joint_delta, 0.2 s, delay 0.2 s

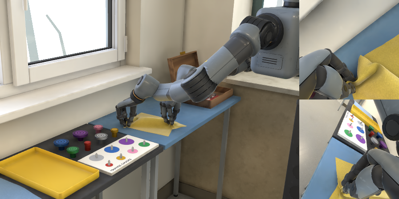R joints 48 7 -75 86 47 -51 -1, 407 241 35, 1 1 -100, 9 100 1, 0, tips 15 38 124, 23 46 123, 6 49 125, -14 43 56. L joints 9 60 -37 101 20 -49 60, 558 355 17, 0 0 -100, -98 -20 0, 0, tips 15 -39 123, 24 -52 125, 6 -51 124, -13 -41 60. Torso joints 658. Base. Camera -543 1459 618, 63 -71 -30, -74 -67 3

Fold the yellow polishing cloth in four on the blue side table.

R496502497508493497507500t508541478i499481490m500480487r500500500 L500499499499500501500514t502509500i501488499m500489501r500501507 B500500500
